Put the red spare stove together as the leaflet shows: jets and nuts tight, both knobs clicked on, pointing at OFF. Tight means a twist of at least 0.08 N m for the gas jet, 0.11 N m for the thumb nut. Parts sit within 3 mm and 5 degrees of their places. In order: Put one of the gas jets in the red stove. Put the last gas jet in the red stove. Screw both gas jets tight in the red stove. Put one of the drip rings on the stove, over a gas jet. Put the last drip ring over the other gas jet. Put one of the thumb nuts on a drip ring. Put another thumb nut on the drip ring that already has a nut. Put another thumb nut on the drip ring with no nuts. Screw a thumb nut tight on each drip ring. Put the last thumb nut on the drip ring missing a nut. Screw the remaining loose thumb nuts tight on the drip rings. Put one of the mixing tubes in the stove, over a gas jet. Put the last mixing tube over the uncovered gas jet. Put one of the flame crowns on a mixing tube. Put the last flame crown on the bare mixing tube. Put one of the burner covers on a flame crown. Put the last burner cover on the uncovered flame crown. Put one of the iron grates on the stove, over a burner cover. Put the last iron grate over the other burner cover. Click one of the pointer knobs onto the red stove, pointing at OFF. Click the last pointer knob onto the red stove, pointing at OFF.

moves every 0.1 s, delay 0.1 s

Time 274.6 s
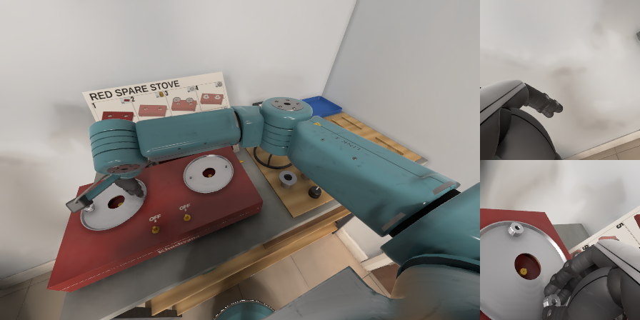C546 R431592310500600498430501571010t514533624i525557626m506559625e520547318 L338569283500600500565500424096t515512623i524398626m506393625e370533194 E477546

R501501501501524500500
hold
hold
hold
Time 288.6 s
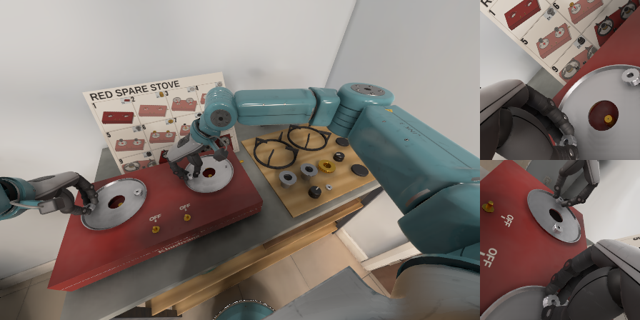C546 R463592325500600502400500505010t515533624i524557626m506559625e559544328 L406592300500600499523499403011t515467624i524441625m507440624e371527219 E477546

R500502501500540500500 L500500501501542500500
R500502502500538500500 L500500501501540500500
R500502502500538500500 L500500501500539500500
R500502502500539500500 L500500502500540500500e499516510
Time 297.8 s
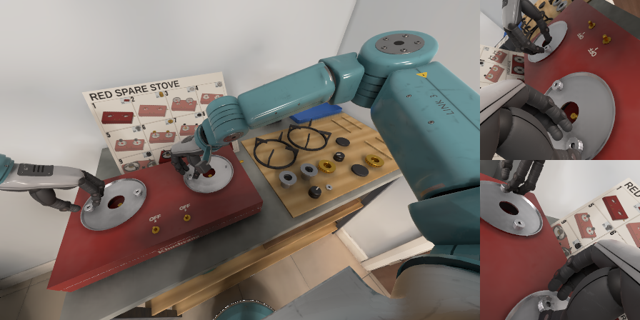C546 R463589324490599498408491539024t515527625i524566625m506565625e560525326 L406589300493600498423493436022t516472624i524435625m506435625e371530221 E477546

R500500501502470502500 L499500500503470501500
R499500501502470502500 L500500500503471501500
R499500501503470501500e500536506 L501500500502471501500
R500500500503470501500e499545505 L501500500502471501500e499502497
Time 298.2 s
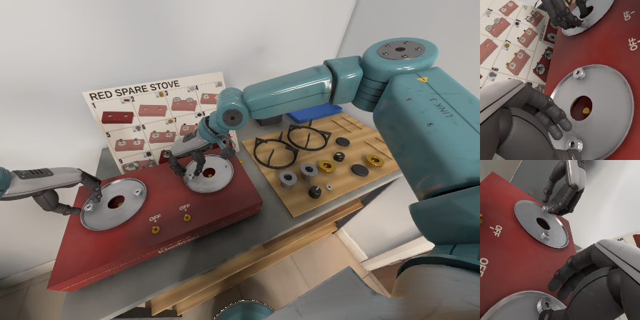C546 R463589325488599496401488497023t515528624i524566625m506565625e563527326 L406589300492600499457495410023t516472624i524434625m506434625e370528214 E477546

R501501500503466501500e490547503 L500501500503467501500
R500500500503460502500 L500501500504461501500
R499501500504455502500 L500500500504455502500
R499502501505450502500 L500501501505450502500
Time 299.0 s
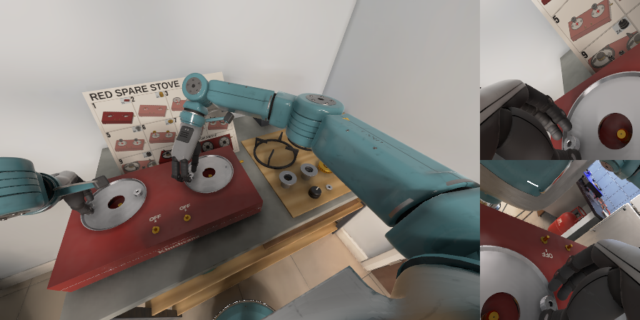C546 R463591325489599492477490403023t515528624i524566625m506565625e537548325 L406591300490599498573506432023t516472624i524434625m506434625e375526232 E477546

hold
R501500500502498499500 L501500499500498501500
hold
hold
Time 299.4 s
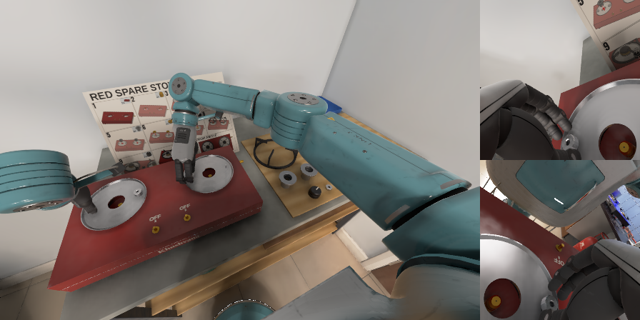C546 R463591324491599492495492400023t515528624i524566625m506565625e527546322 L406591300488599498584509447023t516472624i524434625m506434625e379526241 E477546

hold
hold
R499501501t500504500i500498500m500497500 L500502500t499497500i500502500m500503500
R499502501t500505500i500496500m500496500 L499503500t499495500i500504500m500505500
Rt500505500i500496500m500496500
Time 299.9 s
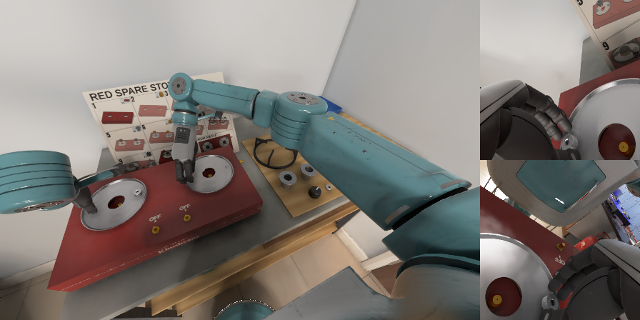C546 R463591325491599493495492400020t515530625i524565625m506564625e527546322 L406592300488599498584509446020t515471624i524435625m506435625e379526241 E477546

R500501500t500505500i500496500m500496500 Lt500496500i500504500m500505500
Rt500500499i500496500m500501500 Lt500501500i500504500m500505500
R500501500500504500500i500496500m500501500 L500500501499503499500i500504500m501500500
R500501500499522499500t500504499i500499500m500498500 L500500500498522499500t501496499i499500500m500501499
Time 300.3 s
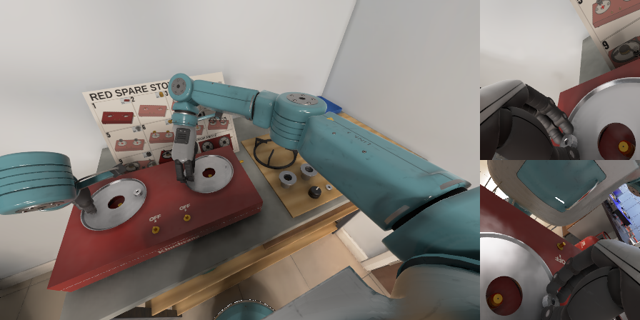C546 R463592325491599493494492400015t515532625i524561625m506562625e527546322 L406592300488599498584509446015t515469625i524439625m506440626e379527241 E477546

R500500500497542499500t501511498i499498499m500495499 L500500500496542498500t501489497i499501499m500503498e481502458
R501500500495553499500t501513497i499496498m500494498e561504514 L500500499495552498500t501484495i499503498m499506497
R500499500494555499500t501513497i499494498 L500500500496554498500i499505498m500507497
R500499499495551499500t502513496i499493498m500494497 L500500500496551497500t500487496
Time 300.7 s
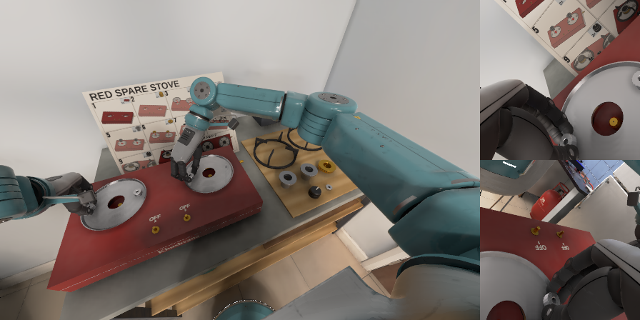C546 R463592325490599495439490421011t515534624i524561625m506561625e544548326 L406592300490599498540502408011t516466624i523440625m506440625e373528227 E477546

R500499499495546499500t502514495e541485501 L500499500496547497500
R499499500496541500500e527470500 L500499501497541498500
R499499500496535500500e515459498 L500499501498534499500
R499499500497530500500e503454496 L500499501498530499500
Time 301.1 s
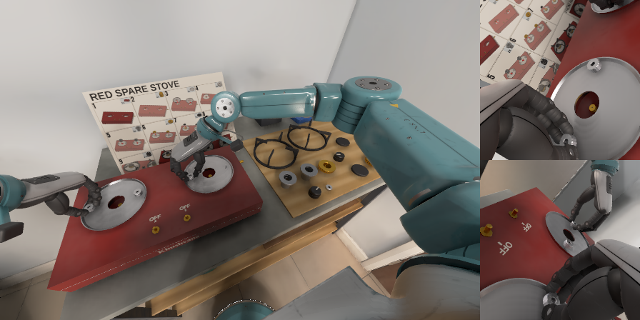C546 R463592325489599497404489474011t515534624i524560625m507560625e561541327 L406592300492600498477497403011t516467624i523440624m506441625e370530214 E477546

R499499500497528500500e496452493 L500499501498529499500
R499499500497528500500e493463493 L500499501498528499500
R499499500497527499500 L500499501498527499500
R499499500497527499500 L500499501497527499500
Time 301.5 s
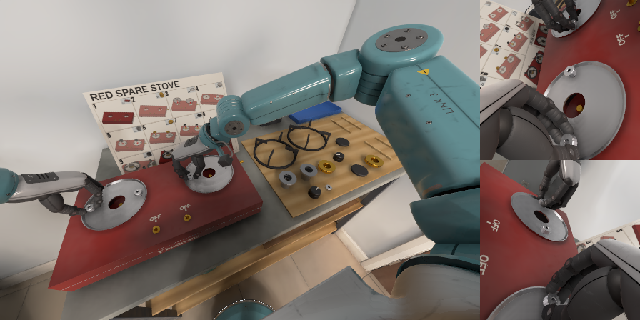C546 R463593325489599497402489515011t515534624i524560625m507560625e561523325 L405592300493600499441495420012t516467624i523440624m507441625e370531216 E477546

R499499500498527499500 L501499501497527499500
R499499500497534499500 L501499500497533499500
R498499501496545499500 L501500500496544499500t498486495i500504499m499505498
R498499501496553498500t504513496i498493497e464502500 L501500500495552499500
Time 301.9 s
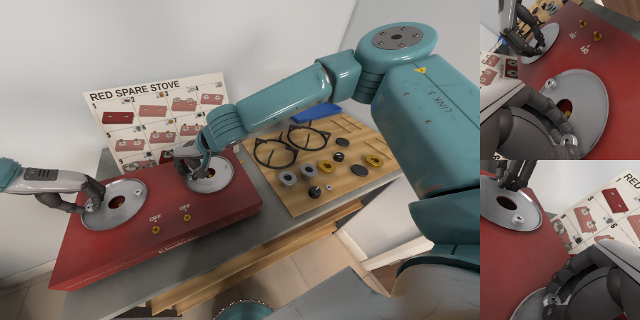C546 R463592324490599497418493556011t514535624i524560625m507560625e558523325 L405592300494600498412494453012t517467624i523440625m506441625e371533222 E477546

R498499502496555498500 L501499501495555498500e519503551
R499499502496556498500 L501499501494556498500
R499498502496556498500e448501489 L501499501494556499500
R499498502496556497500 L502500500495556499500
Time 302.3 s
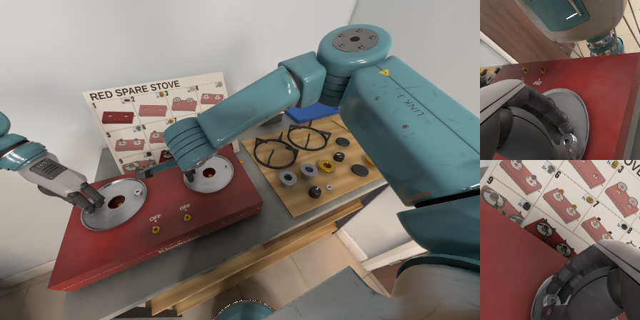C546 R463592325490600498481500598011t515533624i524559625m507559624e542523324 L405592300495600496404496529011t516466624i524440625m506441624e378535241 E477546

R499498501496556497500e454507485 L502500500495555499500t497487496e531497541
R500498501496545498500 L502499500495543500500
R500498501498523499500 L501499500497523501500
L501499499
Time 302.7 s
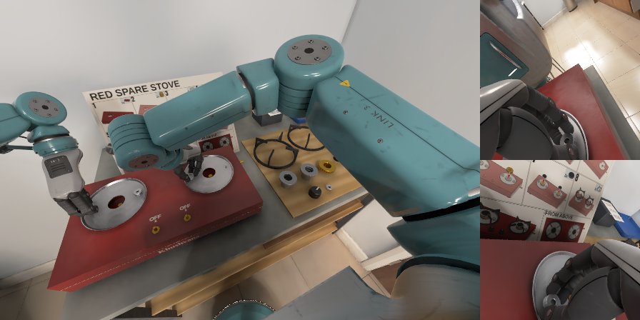C546 R463592324492600498547505588011t514533624i524559624m507559624e524525319 L406592300494600495443501582011t516466624i524440625m506441625e389535257 E477546

R500499501500501499500
hold
hold
R501498501t504512497i499497499m500497499 L501498500t498490497i499504499m500504499
R501497501500497500500t501504499i500499500m500499500 L501497499499497501500t499497499i500501499m500501499
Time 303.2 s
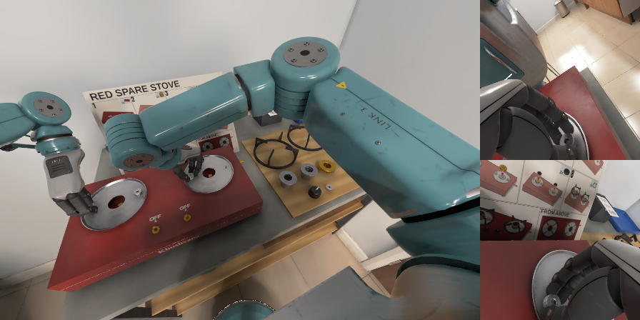C546 R463592325493600499549505587011t514533624i524559624m507559624e523526318 L406592300494600495445501584011t515466624i524440625m506441625e390535258 E477546

R501495501502479501500t500499500i500501500m500501500 L501495499501479502500t500501500i500499500m500499500e491494490
R501493501503459501500t500499500i500501500m500501500 L501494499503459503500t500501500i500499500e480493476
R501492500504448501500t500499500i500502500m500502500e542487512 L500493499504448502500t500501500i500498500m500498500e473495465
R501495500504446501500t500499500i500503500m500503500e548492512 L499496499504445502500t500504500i500496500m500495500e471497456
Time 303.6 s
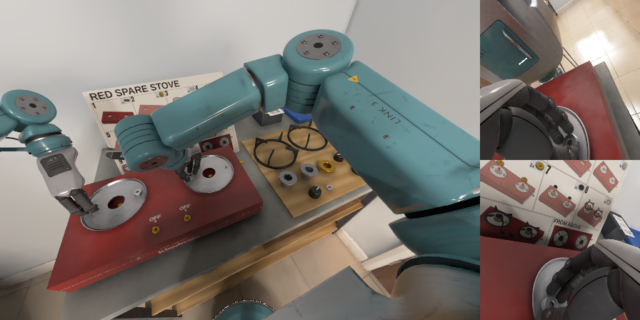C546 R463591325491600499521502598014t514531625i524559625m507560625e529523320 L406591300493600495423498564013t515467624i524439625m506440625e386533253 E477546

R500498500504446502500t500496500i500504500m500504500e551499511 L499497499504445502500e473495452
R501499500504445502500 L500499499505446502500t500503500m501496500
R501500500505445502500t501498500i500503501m500502501e549507506 L500500498505446502500t500502500
R501500500505447502500 L500500498505447501500
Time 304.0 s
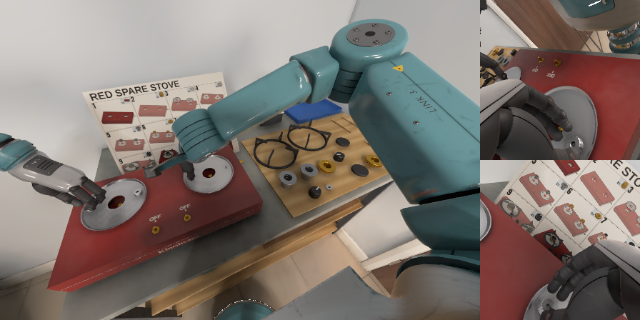C546 R463589325490599498446496584021t514528625i524563625m507564625e549522325 L406589300493600497401493491021t515471624i524435625m506435625e375532234 E477546

R501500500504456502500e524495498 L500500499504456501500
R501499501502465502500m500501500 L500500499503466500500
R500499502502471501500 L500500499503472501500
R499501502502473501500 L500501499503472501500
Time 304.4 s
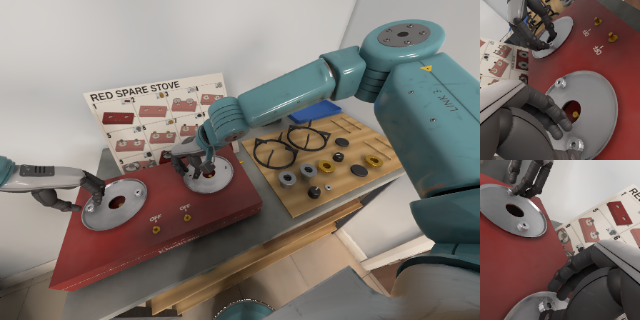C546 R463590325489599497407491534023t515527625i524565626m507565626e560522325 L406590300493600498426494433022t515472624i524435625m507434625e371530219 E477546

R498500502503472502500e507522505 L500501500503472501500
R500499501503472502500e508541508 L500500500502472501500
R501500501502471501500e502549508 L501500500502472501500
R501500501502469501500e498529504 L501500500503469501500e499503500
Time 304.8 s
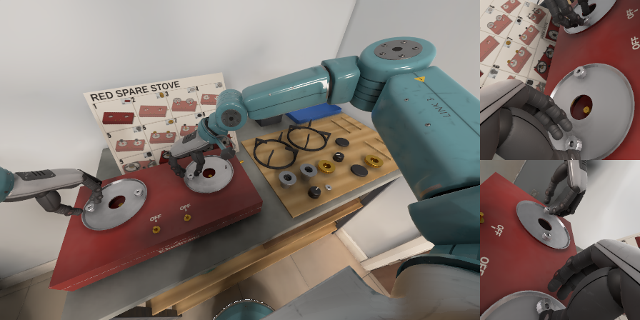C546 R463590325488599497401488495023t515527625i524565626m507566625e562529326 L406590300492600499459496409023t515472624i524435625m507434625e370528214 E477546

R500501500503463501500e482534503 L500500499503463501500
R499499499504458502500 L499499500504458501500
R500503500504453502500 L500501501505453502500
R499504501505449502500e451508495 L501504501505449502500
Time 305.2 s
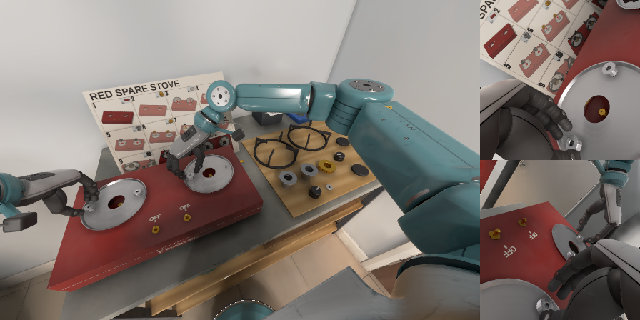C546 R463589325489599494416488446023t515528625i524565626m507566625e556544328 L406589300491600499509499400023t515472624i524435625m507434625e371528216 E477546

R499505500505446502500e441501491 L500505501505446502500
R499505500505447502500e438497486 L500505501504447502500
R500504500504463501500 L501504500503463502500
R500502500503484500500 L501502500501484502500
